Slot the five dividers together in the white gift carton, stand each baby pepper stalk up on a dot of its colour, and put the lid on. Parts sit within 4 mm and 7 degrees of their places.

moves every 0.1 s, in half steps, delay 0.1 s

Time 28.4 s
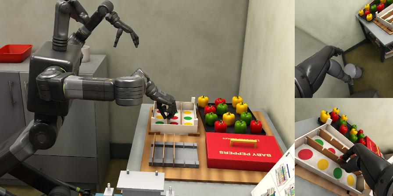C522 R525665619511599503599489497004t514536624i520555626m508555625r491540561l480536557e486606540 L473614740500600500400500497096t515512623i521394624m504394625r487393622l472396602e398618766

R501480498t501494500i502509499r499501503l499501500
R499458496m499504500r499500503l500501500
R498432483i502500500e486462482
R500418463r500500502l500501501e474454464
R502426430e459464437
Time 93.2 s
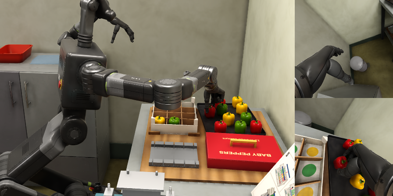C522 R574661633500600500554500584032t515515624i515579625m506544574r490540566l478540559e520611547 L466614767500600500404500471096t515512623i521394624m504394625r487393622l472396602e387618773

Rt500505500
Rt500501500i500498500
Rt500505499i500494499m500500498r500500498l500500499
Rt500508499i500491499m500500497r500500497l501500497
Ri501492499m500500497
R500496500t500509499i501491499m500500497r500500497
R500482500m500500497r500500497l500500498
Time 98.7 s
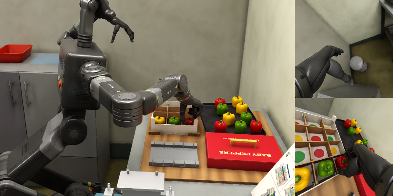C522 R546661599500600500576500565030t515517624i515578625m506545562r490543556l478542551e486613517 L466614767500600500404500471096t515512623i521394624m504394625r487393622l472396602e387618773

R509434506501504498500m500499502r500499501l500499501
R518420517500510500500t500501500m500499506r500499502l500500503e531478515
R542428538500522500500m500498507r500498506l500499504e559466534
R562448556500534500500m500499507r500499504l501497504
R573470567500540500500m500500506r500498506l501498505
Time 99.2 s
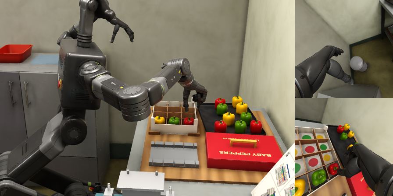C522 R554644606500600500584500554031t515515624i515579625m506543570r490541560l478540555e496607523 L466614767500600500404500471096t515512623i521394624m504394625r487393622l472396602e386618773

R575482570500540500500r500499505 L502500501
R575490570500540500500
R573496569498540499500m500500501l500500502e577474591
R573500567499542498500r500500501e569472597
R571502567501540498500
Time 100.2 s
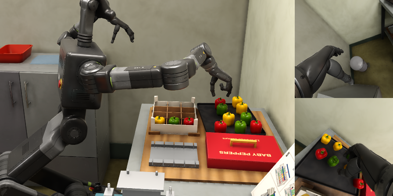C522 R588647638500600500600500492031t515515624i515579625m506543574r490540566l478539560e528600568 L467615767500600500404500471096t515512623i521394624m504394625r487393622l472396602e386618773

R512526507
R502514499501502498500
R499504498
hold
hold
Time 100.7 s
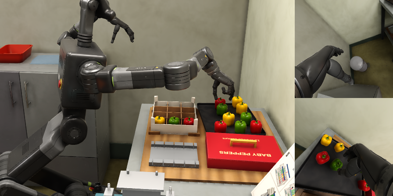C522 R590650639500600500599500489031t515515624i515579625m506543574r490540566l478539560e529602571 L466614767500600500404500471096t515512623i521394624m504394625r487393622l472396602e386618773

hold
hold
hold
R497498495
hold
hold
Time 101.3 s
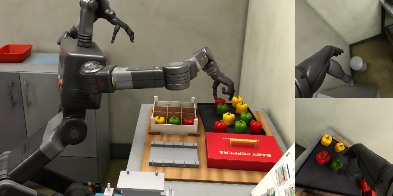C522 R590651639500600500599500489031t515515624i515579625m506543574r490540566l478539560e529602570 L466614767500600500404500471096t515512623i521394624m504394625r487393622l472396602e386618773

R499496498
hold
hold
R499512498e500498500
R499526496
R499536496
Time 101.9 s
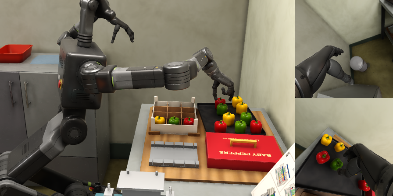C522 R589653639500600500599500489031t515515624i515579625m506543574r490540566l478539560e529602570 L466615767500600500404500471096t515512623i521394624m504394625r487393622l472396602e386618773

R499538496
R499534498
R499528498
R499514498
hold
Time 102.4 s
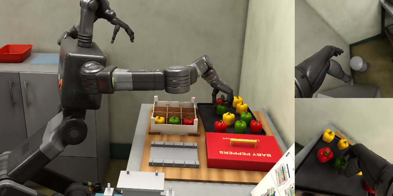C522 R590661639500600500599500489031t515515624i515579625m506543574r490540566l478539560e529606570 L467614767500600500404500471096t515512623i521394624m504394625r487393622l472396602e386618773

hold
R499498498t500503500i500497500
Rt500505500i500495500
R499500498
Rt500501500i500499500
Rt500505499i501495499m500500499r500500499l501500499
Rt500508499i501491499m500500497r500500497l501500497
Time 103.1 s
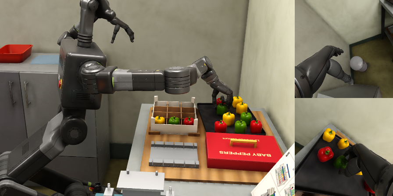C522 R589661639500600500599500489028t515517624i515576625m506543574r490540566l479539560e529606570 L466614767500600500404500471096t515512623i521394624m504394625r487393622l472396602e386618773

hold
R499496498t501509499i501491499m500500497r500500497l501500497
R499480498m500500497r500500497l501500497
R499456498m500500497
R499424496m500500497r500500497l500500498e496466499
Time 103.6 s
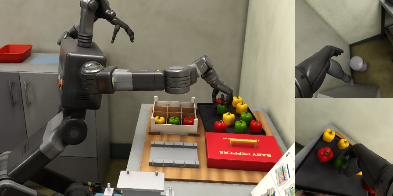C522 R589658639500600500599500489026t515518624i515575625m506543569r490540561l479539555e529605570 L467614767500600500404500471096t515512623i521394624m504394625r487393622l472396602e386618773

R495404495500496500500m500500497r500500497l500500498e493456496
R483400493500484500500e488452484
R470410490500472500500m500500497r500501498l500501498
R459438485500464500500
R455462484499460502500
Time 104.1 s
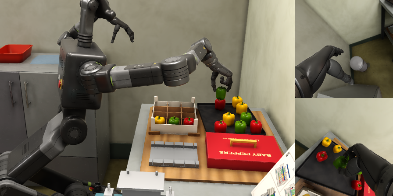C522 R584637638501600500600499505026t515518624i515575625m506543565r491541558l479540552e526596564 L466614767500600500404500471096t515512623i521394624m504394625r487393622l472396602e386618773

R455482484499458502500m500501498r499501499l500501499
R457490484500458500500
R454496486502458501500
R455498484502458501500m500501500r500501499l500501499
R455498484502458501500
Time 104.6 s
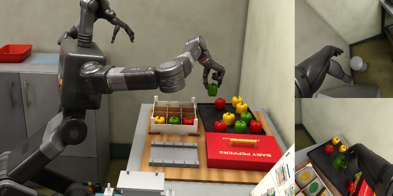C522 R575635635500600500593500537026t515518624i515575625m506544563r490541557l478541551e522597554 L466614767500600500404500471096t515512623i521394624m504394625r487393622l472396602e386618773

R455498484500458500500
R454498486499458502500e479508463
R454498486499458502500e478508465
R457498484499458502500e478510465
R457496484502458501500e479512470
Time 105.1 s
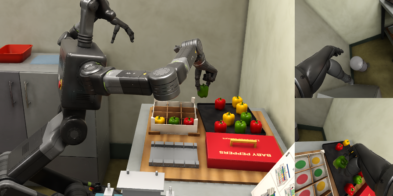C522 R563634631500600500574500568027t515518624i515575625m506545563r490542556l478542551e516600544 L466614767500600500404500471096t515512623i521394624m504394625r487393622l472396602e387618773

R455500484500458500500e481512472
R454496486500458500500e480506474
R454500486500458500500e485512479
R456498486499458502500e486510482
R457500484499458502500
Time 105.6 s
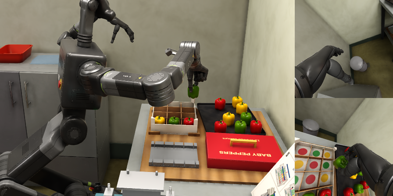C522 R551634628500600500542500591027t515518624i515575625m506545563r490542556l478542551e511604537 L466614767500600500404500471096t515512623i521394624m504394625r487393622l472396602e387618773

R457498484500458500500
R455500484500458500500
R456498486500458500500
R456498486499458502500
R456498486499458502500
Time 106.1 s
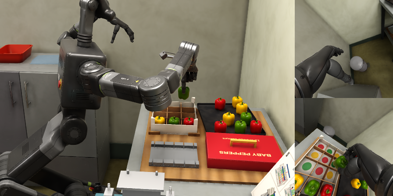C522 R540634624501600500507500600027t515518624i515575625m506545563r490542556l478542551e508606533 L466614767500600500404500471096t515512623i521394624m504394625r487393622l472396602e386618773

R456498486499458502500
R456500486500460500500
R456500486502460501500
R455500484500458500500
R455500484499458502500e500500500
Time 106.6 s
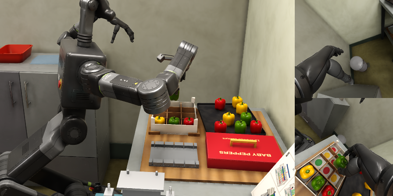C522 R529635621501600500471500596027t515518624i515575625m506545563r490542556l478542551e507608532 L466614767500600500404500471096t515512623i521394624m504394625r487393622l472396602e386618773

R456502486499458502500e500496500
R458510487499460502500
R458518487500460500500
R462532488500464500500
R472542490500472500500
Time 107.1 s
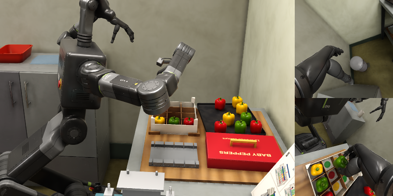C522 R520637619500600500443500582027t515518624i515575625m506545563r490542556l478542551e507608532 L466614767500600500404500471096t515512623i521394624m504394625r487393622l472396602e386617773

R483542493499484502500
R493534496
R499518498t502508499r500501500
hold
hold
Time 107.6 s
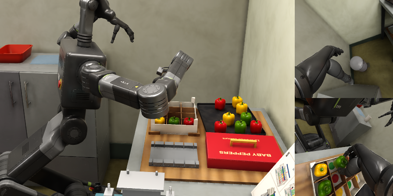C522 R516645617500600500435500576027t516518624i515575625m506545563r490543556l478542551e507611532 L466614767500600500404500471096t515512623i521394624m504394625r487393622l472396602e386617773

hold
hold
hold
R502500501
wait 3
R497512497
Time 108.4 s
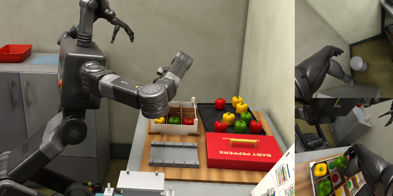C522 R517645618500600500435500576027t516518624i515575625m506545563r490543556l478542551e507611532 L466614767500600500404500471096t515512623i521394624m504394625r487393622l472396602e386617773

R495526497
R495540497
R499542498
R501544498
R501542498501498498500
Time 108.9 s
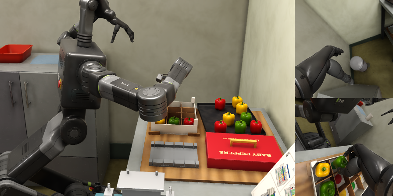C522 R516653617500600500435500576027t516518624i515575625m506545563r490543556l478542551e506614531 L466614767500600500404500471096t515512623i521394624m504394625r487393622l472396602e386617773

R501538498
R501528498
R498516499t500509499
R498504499
hold
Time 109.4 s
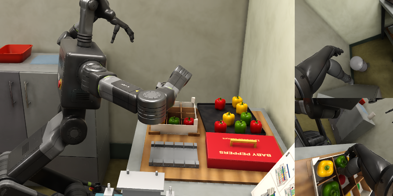C522 R516661617500600500434500576027t516518624i515575625m506545563r490543556l478542551e506616531 L466614767500600500404500471096t515512623i521394624m504394625r487393622l472396602e386617773

hold
Rt500506499i501494499
R502500499t500502500i500498500
Rt500499500i500501500
Rt500499500i500501500
Rt500498500i500502500
Rt500498500i500502500
Rt500498500
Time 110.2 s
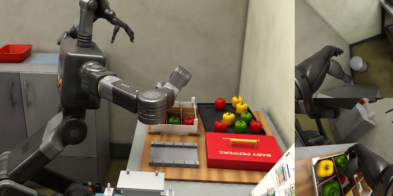C522 R516661617500600500435500576030t516516625i515577625m506545563r490543556l478542551e506617531 L466614767500600500404500471096t515512623i521394624m504394625r487393622l472396602e386617773

R498496499
R498482499e501488498
R501460498500502500500e502482501
R512436493500506500500m500499503r500499502l500499501e501476502
R528422489500510500500m500499507r500498504l501497503
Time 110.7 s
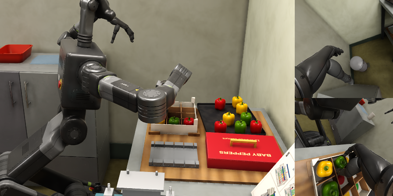C522 R516656617501600500435500576032t516515625i515578625m506545563r490543556l478542551e506614530 L466614767500600500404500471096t515512623i521394624m504394625r487393622l472396602e387618773

R558428476500520500500m500498507r500499503l500499504
R586448465499530502500m500499507r500499506l500499503
R604468457499538502500m500500505r500499505l500500506
R609482455500540500500r500499505
R609492457501538498500t499500500
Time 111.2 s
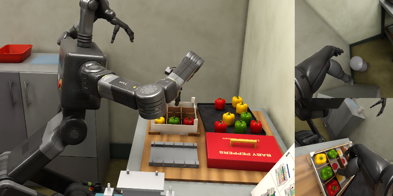C522 R534643610499600500454500589031t516515625i515578625m506543573r490540563l478539557e505611530 L466614767500600500404500471096t515512623i521394624m504394625r487393622l472396602e386618773

R609496455501538498500r500500502e507494506
R609500457500538500500e511492511
R609502457498540499500
R607510456498540499500
R604516459499538498500
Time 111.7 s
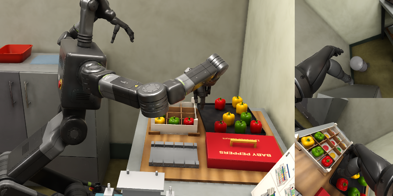C522 R561642599499600500486500599032t515515625i515578625m506544574r490540566l478540559e508610533 L466614767500600500404500471096t515512623i521394624m504394625r487393622l472396602e386618773

R588524465499532498500
R569528475499524498500
R542532482499514498500
R519528493501506498500
R503516497501502498500
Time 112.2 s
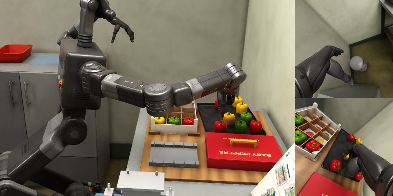C522 R579648592499600500507500600032t515515625i515578625m506544574r490540566l478540559e512612537 L467614767500600500404500471096t515512623i521394624m504394625r487393622l472396602e386618773

hold
hold
hold
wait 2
R498498501
hold
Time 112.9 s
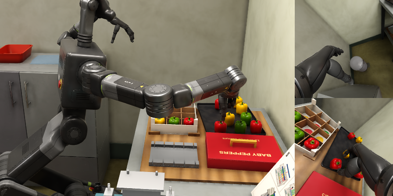C522 R579650592500600500508500600032t515515625i515578625m506544574r490540566l478540559e512613536 L466614767500600500404500471096t515512623i521394624m504394625r487393622l472396602e386618773

R498498499
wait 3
R500512500
R499526502
R499538502e499506498
R500538500
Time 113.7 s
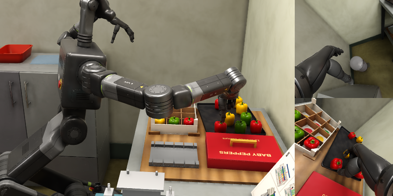C522 R579654592500600500507500600032t515515625i515578625m506544574r490540566l478540559e511614536 L466614767500600500404500471096t515512623i521394624m504394625r487393622l472396602e386618773

R499534498
R498526499
R498516499
hold
hold
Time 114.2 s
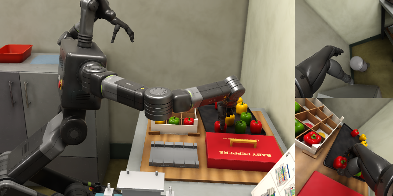C522 R579661592500600500507500600032t515515625i515578625m506544574r490540566l478540559e511616536 L466614767500600500404500471096t515512623i521394624m504394625r487393622l472396602e387618773

hold
Rt500505500i500495500
hold
R498500499t500505500i500495500
Rt500502500i500498500
Rt501507499i501493499m500500498r500500498l501500499
Rt501509499i501491499m500500497r500500497l501500497
Rm500500497
